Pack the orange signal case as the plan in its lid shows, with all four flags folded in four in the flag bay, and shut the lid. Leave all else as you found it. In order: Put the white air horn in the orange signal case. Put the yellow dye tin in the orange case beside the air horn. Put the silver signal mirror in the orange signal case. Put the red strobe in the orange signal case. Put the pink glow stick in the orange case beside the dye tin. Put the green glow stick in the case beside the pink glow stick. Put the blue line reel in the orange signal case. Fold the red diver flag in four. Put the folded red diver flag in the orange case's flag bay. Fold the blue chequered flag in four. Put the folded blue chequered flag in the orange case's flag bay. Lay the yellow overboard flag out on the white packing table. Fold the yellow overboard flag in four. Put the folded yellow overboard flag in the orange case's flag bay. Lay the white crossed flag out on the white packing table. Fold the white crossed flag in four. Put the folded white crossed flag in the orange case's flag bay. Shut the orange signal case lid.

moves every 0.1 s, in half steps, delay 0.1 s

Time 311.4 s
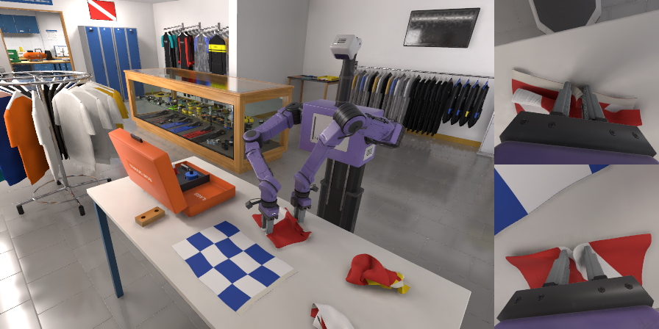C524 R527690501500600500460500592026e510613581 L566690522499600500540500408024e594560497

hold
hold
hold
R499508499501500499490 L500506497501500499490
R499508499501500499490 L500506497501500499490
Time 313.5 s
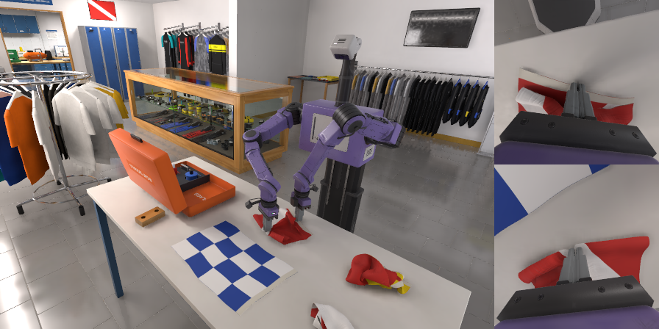C524 R527690501500600499460501592003e510613581 L566690522500600500540500409002e594560497

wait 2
R499498501 L500496500
R499494501 L500492500
R499488501 L500486500
R500480500e497496500 L500478500
R500470500e494492503 L500470500
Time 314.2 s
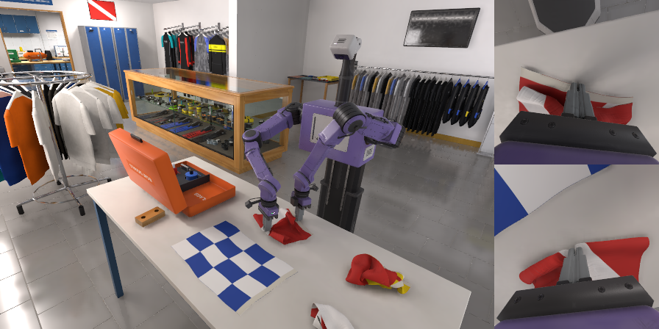C524 R527689501500600499460501592003e509612581 L566689522500600500540500409002e595559497

R500462500e493488501 L500462500
R499452499e490480501 L497454500
R493444498e489474500 L496444498
R489432497e486466500 L490434498
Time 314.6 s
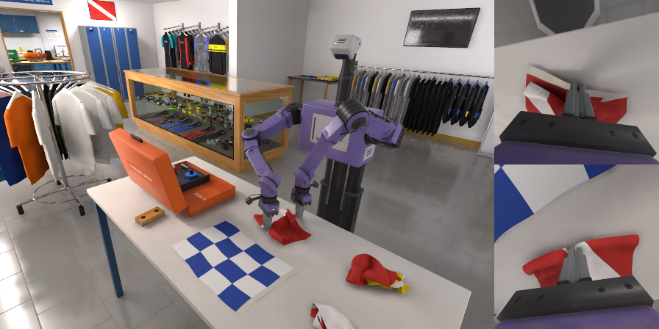C524 R527684501500600499460500592003e508611582 L565684522500600500540500409002e597556496

R486424497e484464504 L489426497
R485418495e486460500 L484418498
R485414495e486458503 L484414498
R483410497e487456498 L483412497
